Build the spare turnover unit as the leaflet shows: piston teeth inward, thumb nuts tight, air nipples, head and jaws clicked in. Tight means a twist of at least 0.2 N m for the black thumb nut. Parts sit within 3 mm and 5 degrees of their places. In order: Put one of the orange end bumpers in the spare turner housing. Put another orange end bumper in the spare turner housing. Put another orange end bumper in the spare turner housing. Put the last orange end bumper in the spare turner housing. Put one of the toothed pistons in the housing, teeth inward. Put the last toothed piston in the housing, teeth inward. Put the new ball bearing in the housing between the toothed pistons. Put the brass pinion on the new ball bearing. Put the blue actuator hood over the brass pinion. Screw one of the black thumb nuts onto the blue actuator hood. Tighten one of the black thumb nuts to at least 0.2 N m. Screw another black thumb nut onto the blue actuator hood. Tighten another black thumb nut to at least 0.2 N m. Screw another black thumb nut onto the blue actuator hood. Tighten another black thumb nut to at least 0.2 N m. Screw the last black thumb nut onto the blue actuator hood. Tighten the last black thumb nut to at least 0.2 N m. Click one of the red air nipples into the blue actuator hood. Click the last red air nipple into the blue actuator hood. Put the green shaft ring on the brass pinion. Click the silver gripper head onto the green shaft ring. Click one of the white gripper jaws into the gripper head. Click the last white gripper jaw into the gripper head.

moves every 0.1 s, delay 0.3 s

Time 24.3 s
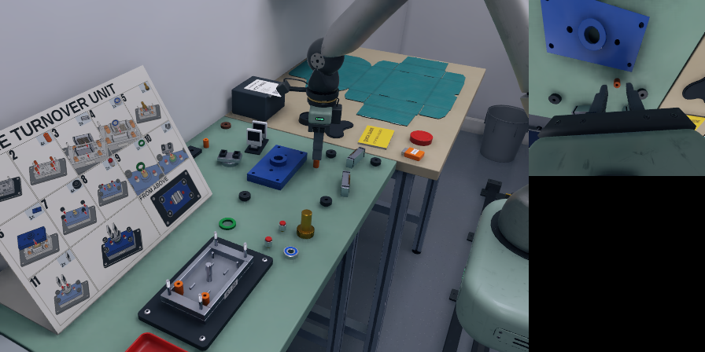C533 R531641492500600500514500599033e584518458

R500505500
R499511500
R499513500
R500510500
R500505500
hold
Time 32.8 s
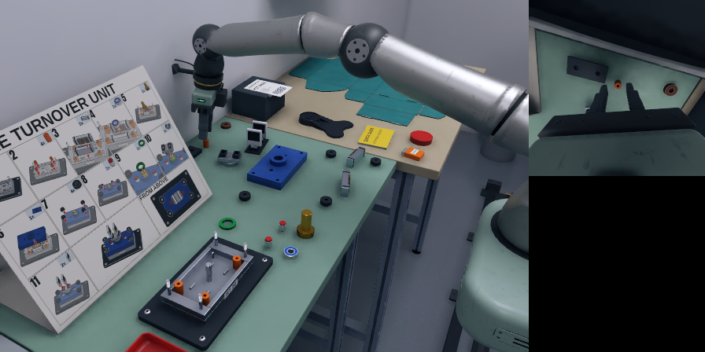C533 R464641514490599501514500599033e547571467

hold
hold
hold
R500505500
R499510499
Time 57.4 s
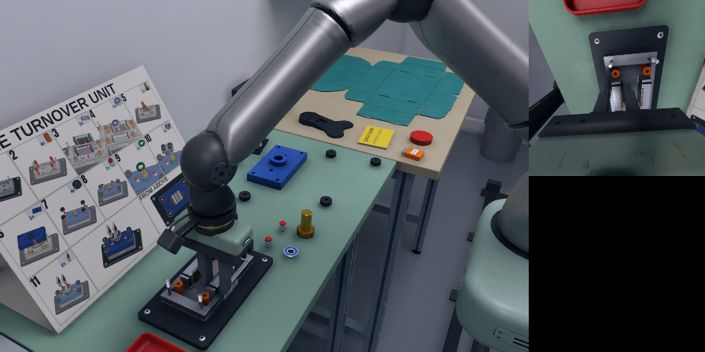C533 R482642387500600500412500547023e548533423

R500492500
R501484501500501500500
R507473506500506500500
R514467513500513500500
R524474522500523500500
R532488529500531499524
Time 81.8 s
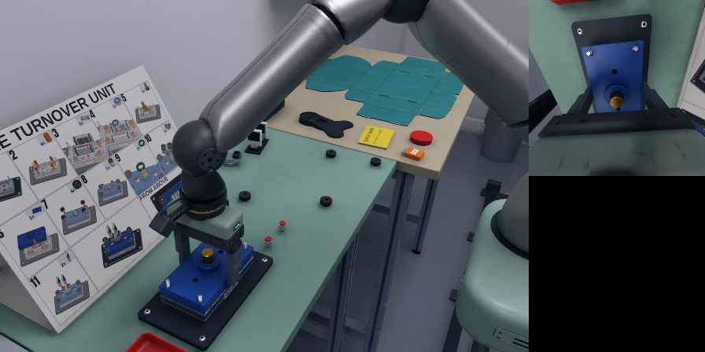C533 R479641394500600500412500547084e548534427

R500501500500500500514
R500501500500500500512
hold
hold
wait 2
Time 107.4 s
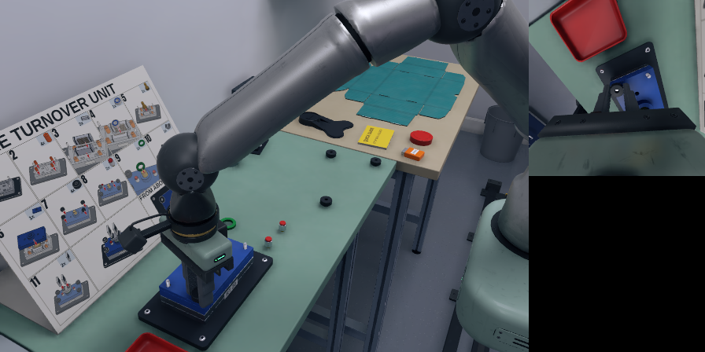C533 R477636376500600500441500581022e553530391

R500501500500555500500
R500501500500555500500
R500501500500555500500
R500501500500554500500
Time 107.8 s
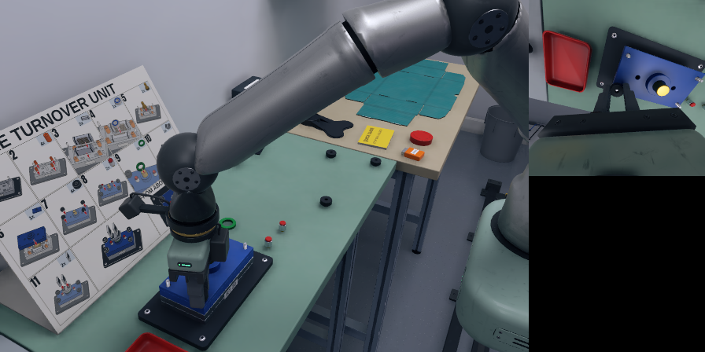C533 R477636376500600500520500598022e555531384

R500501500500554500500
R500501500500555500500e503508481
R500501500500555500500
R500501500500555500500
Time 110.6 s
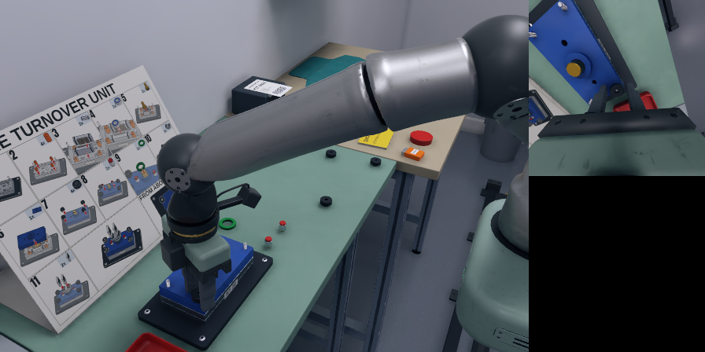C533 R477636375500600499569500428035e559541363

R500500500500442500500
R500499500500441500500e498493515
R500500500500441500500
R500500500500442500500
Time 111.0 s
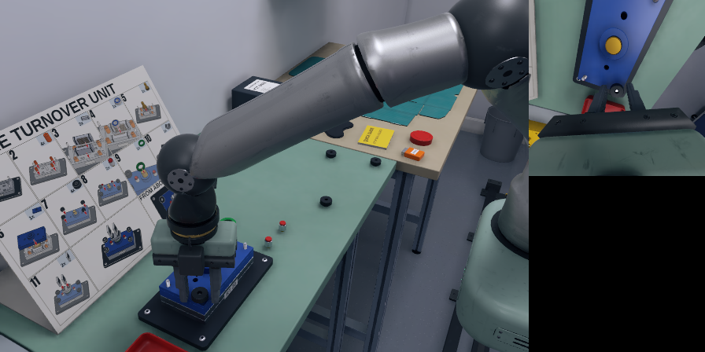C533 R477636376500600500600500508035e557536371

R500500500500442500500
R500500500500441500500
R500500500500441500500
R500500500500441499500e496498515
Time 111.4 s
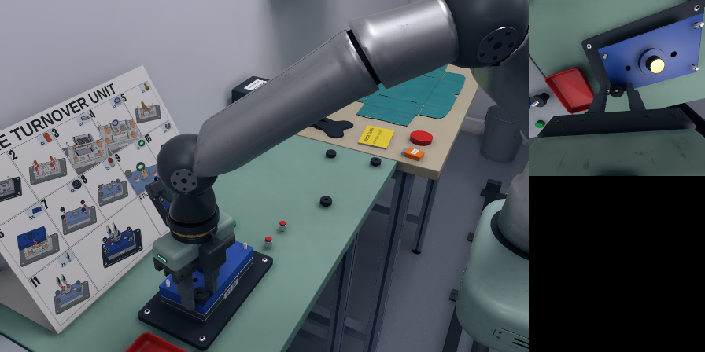C533 R477636376500600500565500576035e556533379

R500500500500441499500
R500500500500441500500
R500500500500441500500
R500500500500442500500
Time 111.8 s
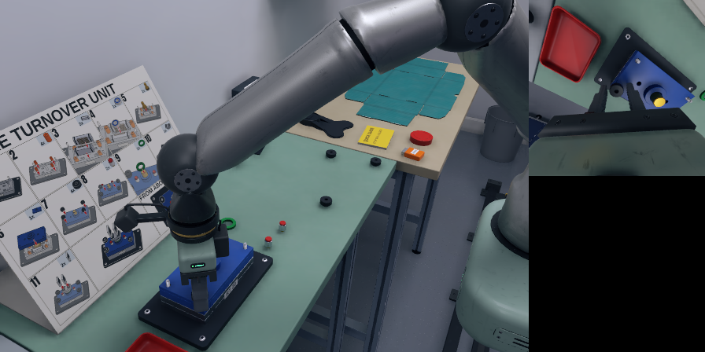C533 R477636376500600500470500595035e554531386

R500500500500442500500
R500499500500441500500
R500500500500441500500e496501515
R500501500500442500500
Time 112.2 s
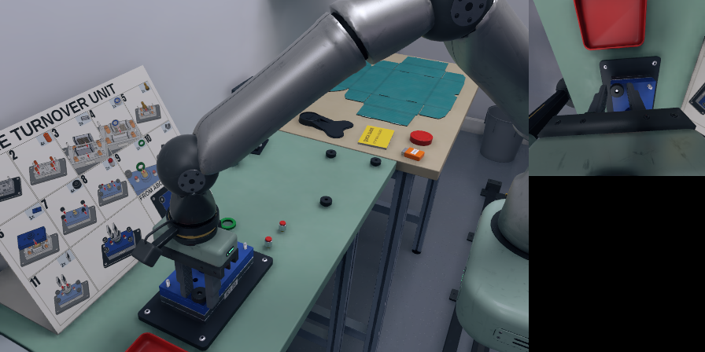C533 R477636376500600500407500536035e552531394

R500500499499442500500
R500500500500441500500
R500500501500441500500
R500500500500445499500
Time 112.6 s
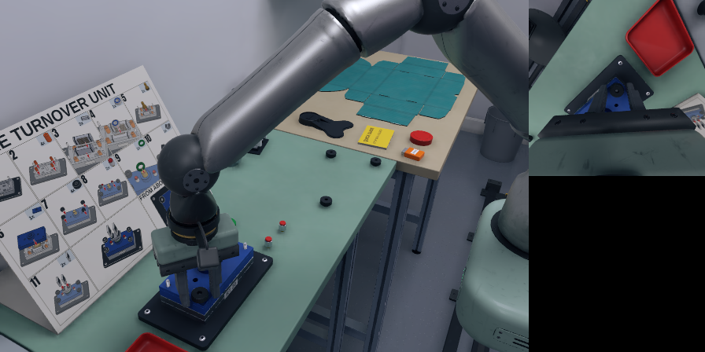C533 R477636375500600500414500450035e551531401

R500500500500466500500
R500500499500489500465
hold
hold
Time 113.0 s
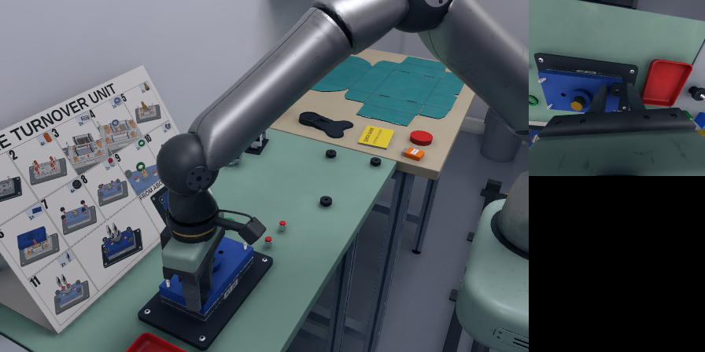C533 R477636376500600500479500402035e548533410

hold
hold
R500501500499500500500
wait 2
R500501500499522500500e503497491
R500501500500544500500
R500501500500552500500
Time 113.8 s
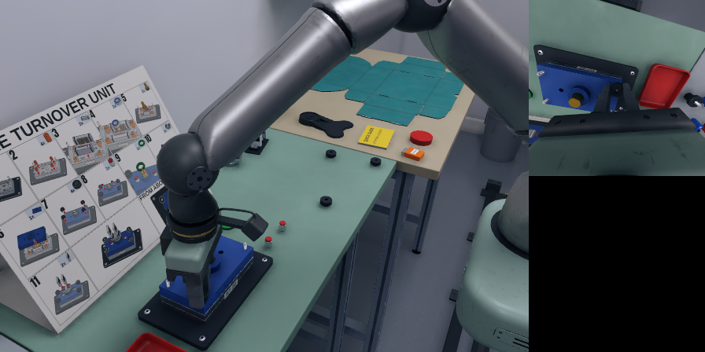C533 R478636376500600500482500402022e548533410

R500501500500553500500
R500501500500552500500
R500501500500552500500
R500501501501553500500
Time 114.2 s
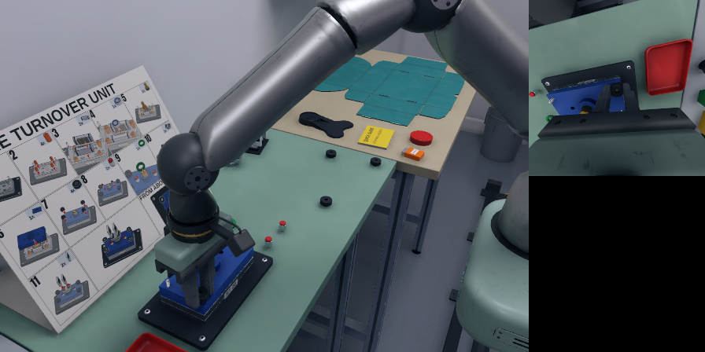C533 R477636376500600500443500418022e550531405

R500501501501553500500
R500501501501552500500
R500501501500552500500
R500501501500552500500e504501481
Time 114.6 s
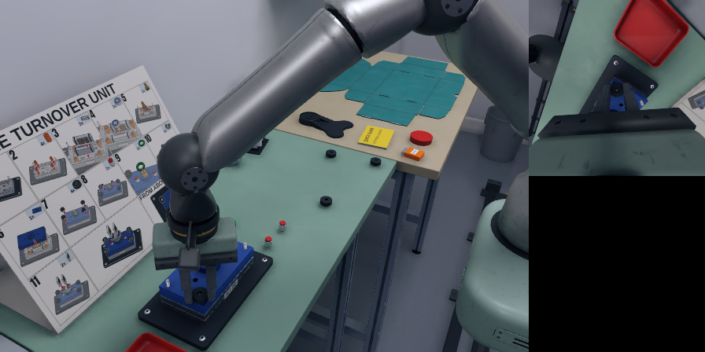C533 R477636375500600500401500483022e551531399

R500501501500552500500
R500501500501553500500
R500501500501552499500
R500501500500552499500
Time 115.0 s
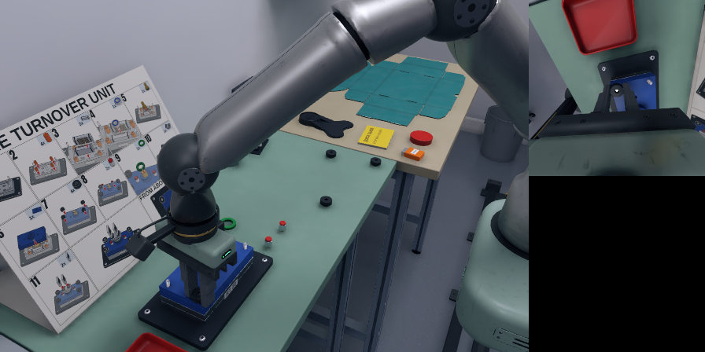C533 R477636375500600500419500559022e553530392

R500501500500552500500
R500501500500552500500
R500501500500553500500
R500501500500553500500e503506481
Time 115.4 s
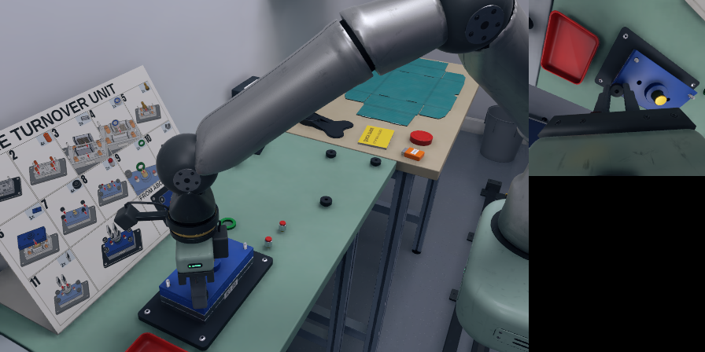C533 R477636376500600500486500599022e555531385

R500501500500552500500
R500501500500552500500
R500501500500552500500
R500501500500552500500
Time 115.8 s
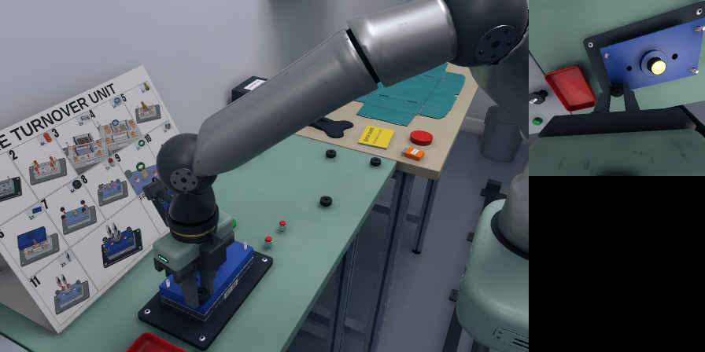C533 R477636376500600500569500572022e556533378

R500501500500552500500
R500501500501552500500
R500501500501553500500e503511482
R500501500500553500500
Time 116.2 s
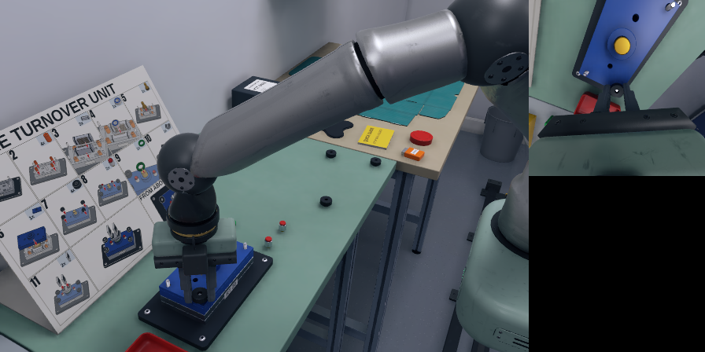C533 R477636376500600499600500501022e558536371

R500501500500551500500
R500501500500545500500
R500501500500539500500
R500501500500532500500e501510488
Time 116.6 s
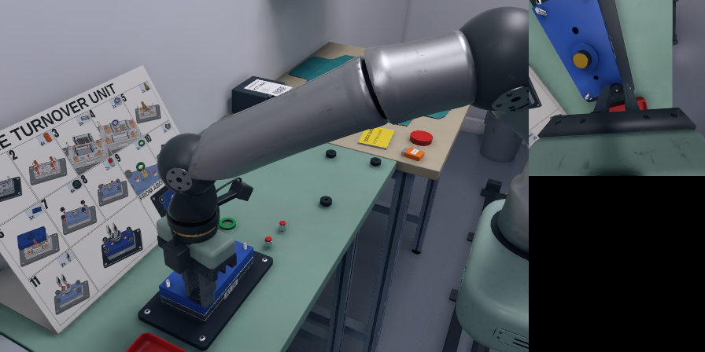C533 R477636376500600500577500436022e559540365

R500501500500525500500
R500501500500515500500
hold
hold
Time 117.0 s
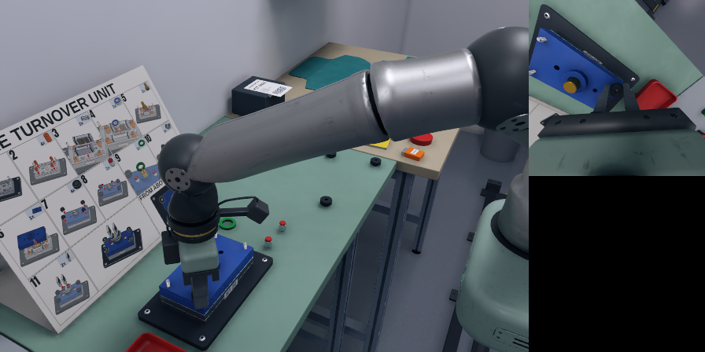C533 R477636376500600500519500402022e560543360

R500501500500501500514
R500501500500501500513
hold
hold
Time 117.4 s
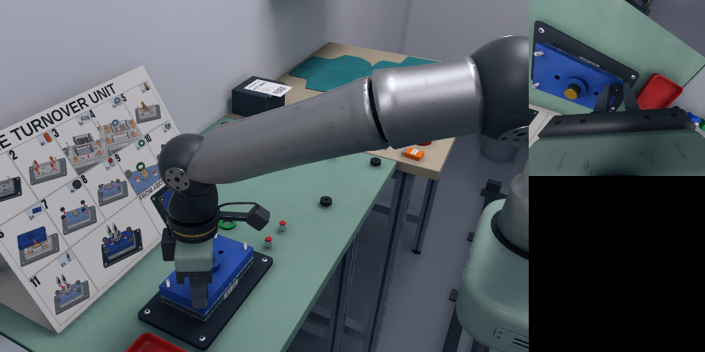C533 R477636376499600500507500400022e560544359

hold
hold
R500493501
R501484503500498500500
R508475511500489500500
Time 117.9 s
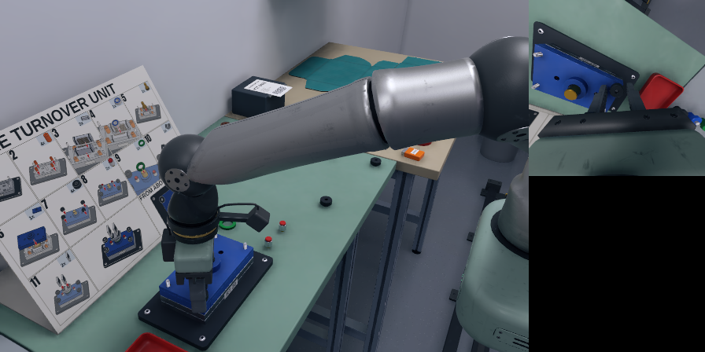C533 R477636376499600500507500400035e560544359

R516473521500479499509
R523482532500469500500
R527497538500461500500
R530506541501458500500
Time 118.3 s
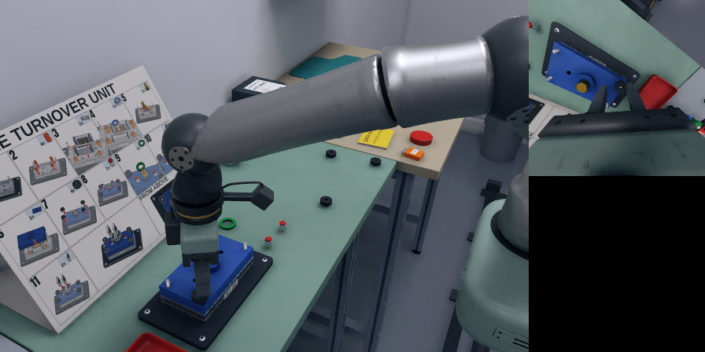C533 R480629379500600500518500402036e562540360

R530509541501458500500
R530510541500458499500
R529510541500459499500
R530510541500458500500
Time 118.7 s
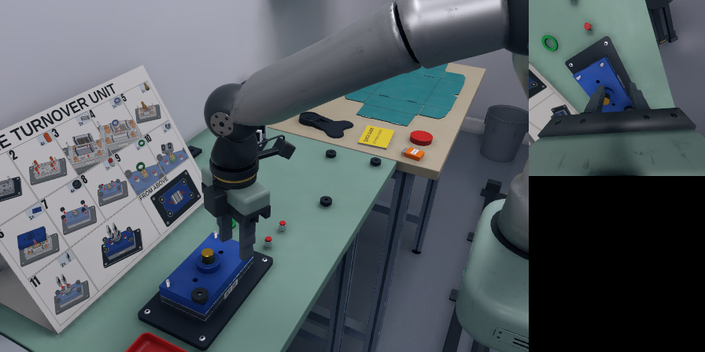C533 R492628396499600500569501428044e567527371

R530510541500458500500
R529510541500459500500e505488531
R529510541500458500500
R530510541501458499500
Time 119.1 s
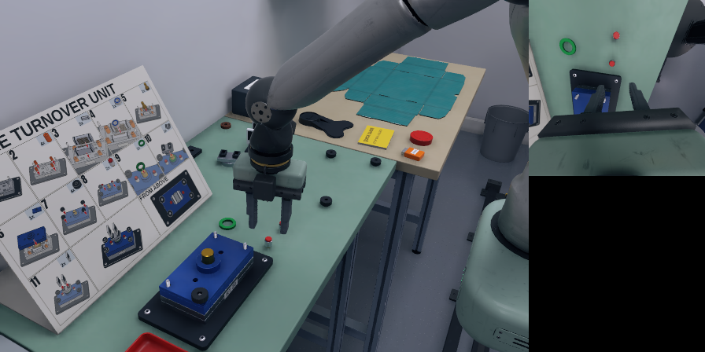C533 R505632414500600500599500483044e570518386

R530510541501458499500
R530510540500458500500
R530510541500459500500
R527510538500463500500
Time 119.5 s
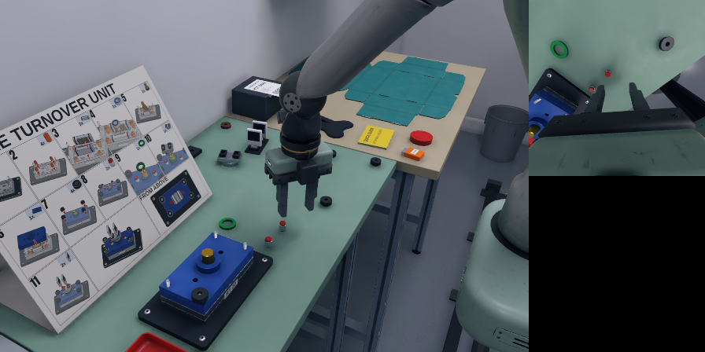C533 R517637433500600500589500545044e572513400

R523509532500467500500
R517506522500476500500
R510504514500486500500
R504502506500494499500
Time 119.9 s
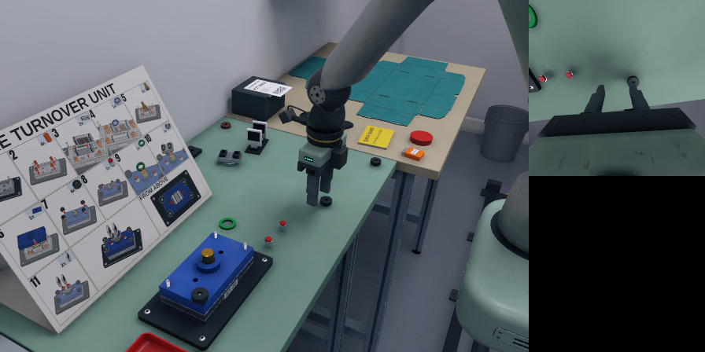C533 R529641450499600500549500587044e574511416

hold
R500500500
hold
hold
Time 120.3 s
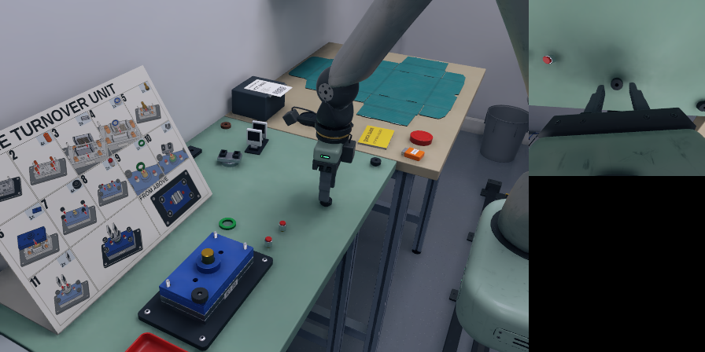C533 R533643455500600500532501595044e575511422

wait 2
R500508500
R500515500
R500516500
R500512500
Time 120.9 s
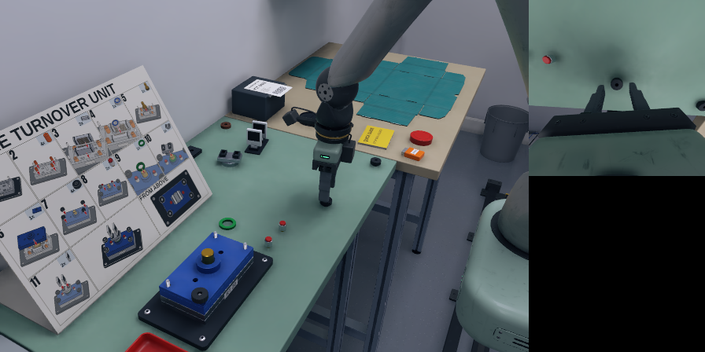C533 R533643455500600500532500595044e575511422

R500507500
hold
hold
R500499500500499500460
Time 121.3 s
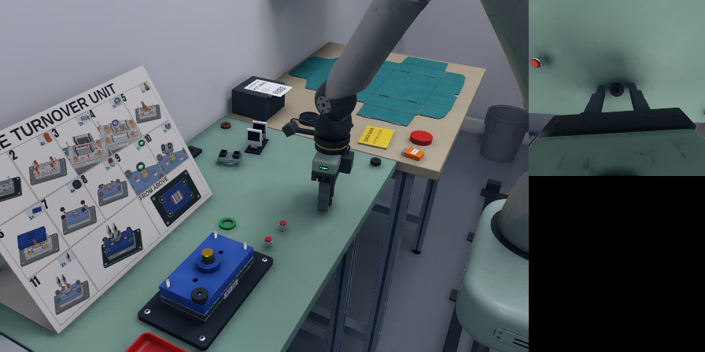C533 R533649455500600500532500595044e571514424

R500500500500499500460
R500500500500500500464
hold
hold
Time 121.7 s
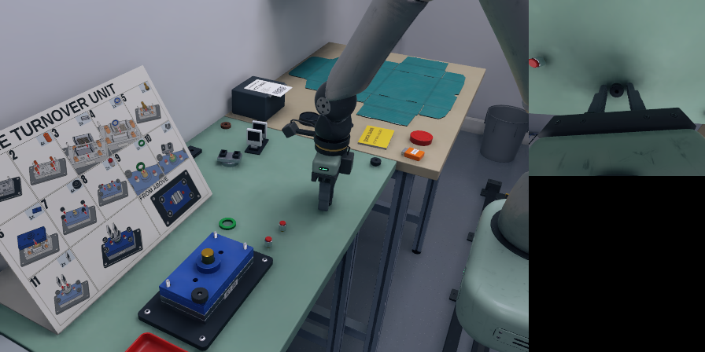C533 R533649455500600500531500595036e570514424

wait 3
R499492499500498500500
R496483497500493500500
R489479491500479501500
R481480485500465500500e509494493
R477486483500457500500e503498494
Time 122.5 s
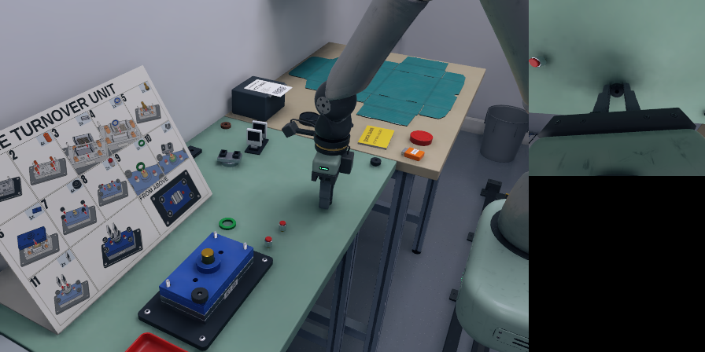C533 R533649455500600500531500595024e571513424

R476492481500455500500e499501499
R476494481500455500500
R476494481500455500500
R475495481500455501500
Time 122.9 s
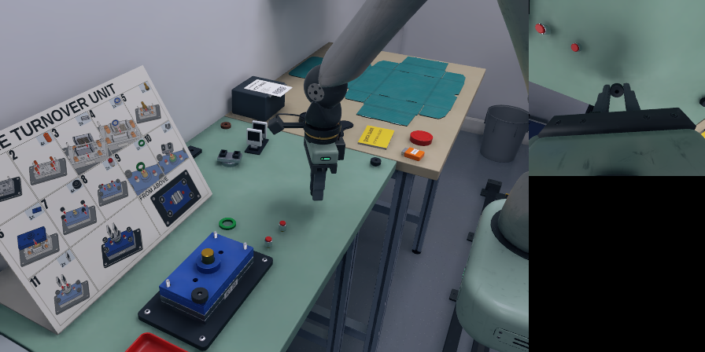C533 R527640450500600500492500600024e575511421

R476495482500455501500
R476495481500455500500
R476495481500455500500
R476495481500455500500
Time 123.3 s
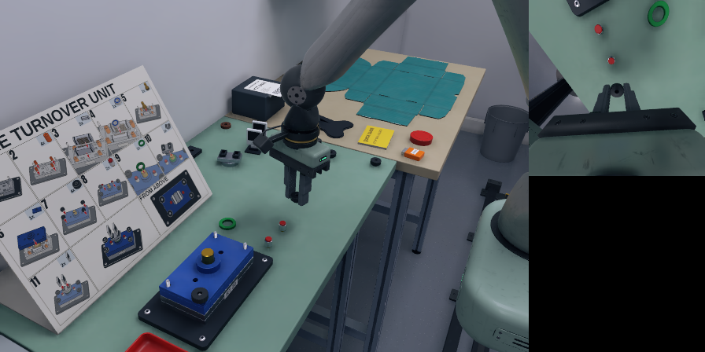C533 R517638442500600500430500572024e574512422

R476494481499455500500
R476494481499455500500e489507503
R476494482500455501500
R476495480500454501500
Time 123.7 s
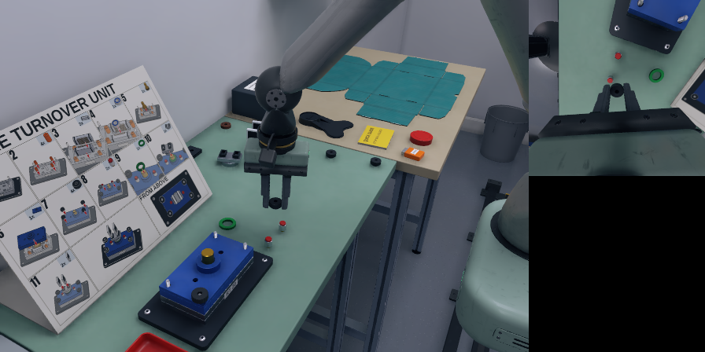C533 R505635432500600500400500502024e570514425

R476495481500454500500
R476495482500455500500
R476495482500456500500
R477497482499458500500
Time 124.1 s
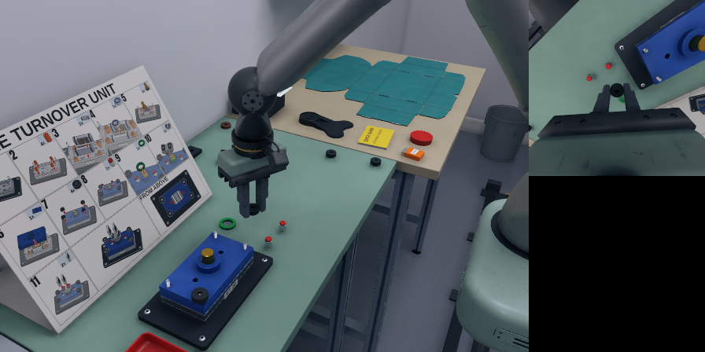C533 R496633425500600500417500444024e565518426

R480499484499463500500
R486502489500473501500
R492504493500484501500
R496503497500493500500
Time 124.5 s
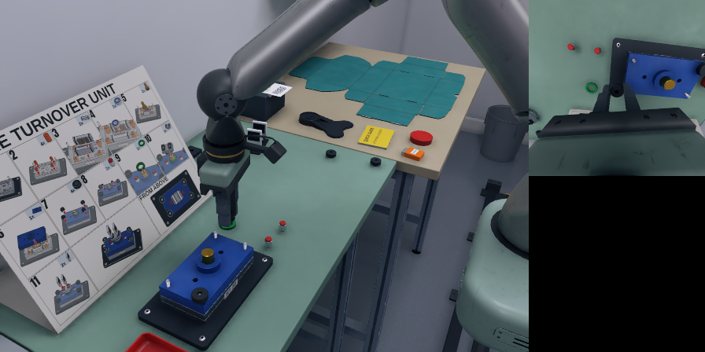C533 R484630415501600500479500402024e559524430

R499501499500498500500
hold
hold
hold
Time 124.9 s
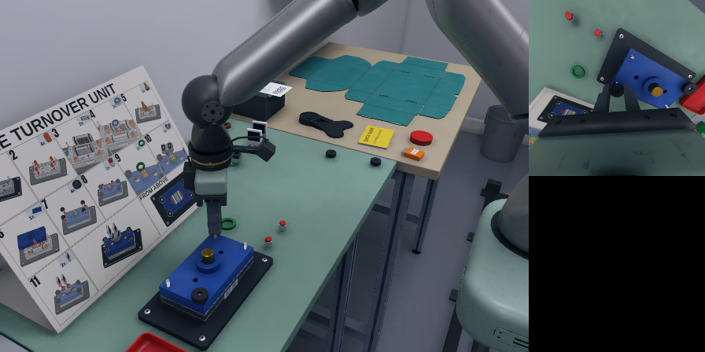C533 R480632412500600500507500400024e555527431

hold
hold
R500505501e498504505
R500509500e497506508
R500510500e496506507
